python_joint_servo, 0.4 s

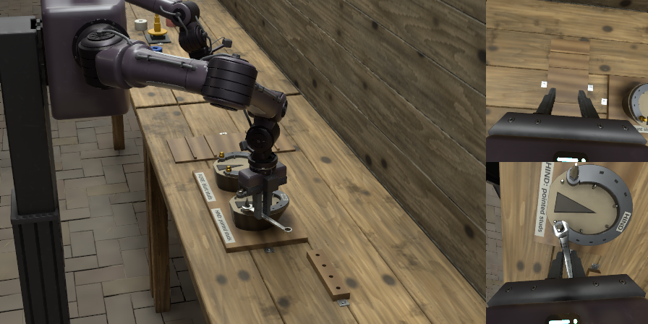R joints 96 48 -124 108 -60 -6 -141, 426 -224 96, 2 0 -100, 95 32 1, 15. L joints 80 85 -97 121 -53 -22 -62, 459 349 169, 43 -1 -91, 0 -100 1, 44. Torso joints 859. Camera -25 -1727 1029, 23 86 -45, 97 -25 2
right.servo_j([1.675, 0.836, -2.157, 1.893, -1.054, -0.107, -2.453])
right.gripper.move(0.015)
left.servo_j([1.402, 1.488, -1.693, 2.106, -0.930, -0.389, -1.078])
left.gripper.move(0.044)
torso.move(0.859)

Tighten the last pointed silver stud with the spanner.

right.servo_j([1.680, 0.807, -2.165, 1.866, -1.057, -0.078, -2.567])
right.gripper.move(0.000)
left.servo_j([1.402, 1.487, -1.693, 2.105, -0.930, -0.388, -1.078])
